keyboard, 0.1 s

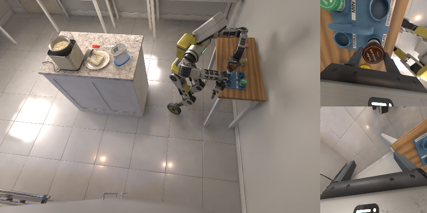R 415 1192 742, 0 100 0, 56 0 83, 110. L 624 1254 1049, 0 100 0, -97 0 24, 60. Base. Camera 2204, -3 89 46, 100 4 0

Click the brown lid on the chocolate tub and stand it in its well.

L> f9 s1 x14
